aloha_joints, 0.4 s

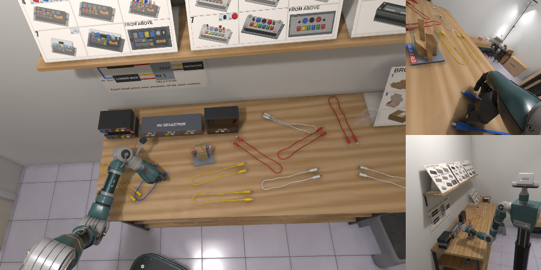R joints 16 11 84 83 -59 -101 114, 54 -582 22, -16 -19 -97, -93 36 8, 18, tips 16 23 107, 17 68 108, 6 43 74, -10 40 66, -21 39 60. Torso joints 856. Base. Camera -389 -351 1276, 24 -35 -91, -92 -37 -10
[0.283, 0.187, 1.465, 1.455, -1.024, -1.765, 1.982, 0.19, 0.016, 0.023, 0.107, 0.017, 0.068, 0.108, 0.006, 0.043, 0.074, -0.010, 0.040, 0.066, -0.021, 0.039, 0.060, 0.856, 0.000, 0.000, 0.000]

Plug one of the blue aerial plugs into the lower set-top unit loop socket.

[0.277, 0.167, 1.499, 1.494, -0.973, -1.731, 1.969, 0.18, 0.017, 0.024, 0.107, 0.017, 0.065, 0.107, 0.006, 0.043, 0.074, -0.010, 0.040, 0.066, -0.021, 0.039, 0.060, 0.856, 0.000, 0.000, 0.000]
